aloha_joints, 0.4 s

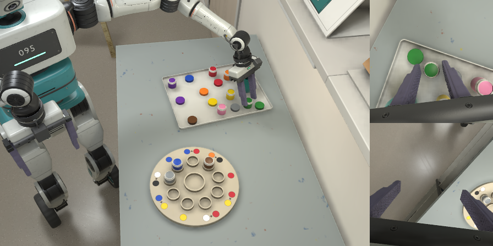R joints 115 25 -94 87 -67 98 -118, 466 -100 313, 0 0 -100, 0 100 0, 128. L joints 88 75 -112 55 -69 51 -21, 488 670 48, 34 3 -94, 9 -100 0, 46. Torso joints 378. Camera 1108 -157 1123, -49 39 -78, 62 79 1
[1.530, 1.314, -1.957, 0.967, -1.200, 0.888, -0.359, 0.36, 2.014, 0.436, -1.649, 1.513, -1.176, 1.702, -2.053, 1.00, 0.378]

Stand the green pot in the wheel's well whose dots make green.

[1.497, 1.301, -1.956, 0.951, -1.176, 0.863, -0.372, 0.36, 2.013, 0.436, -1.649, 1.513, -1.176, 1.702, -2.053, 1.00, 0.378]
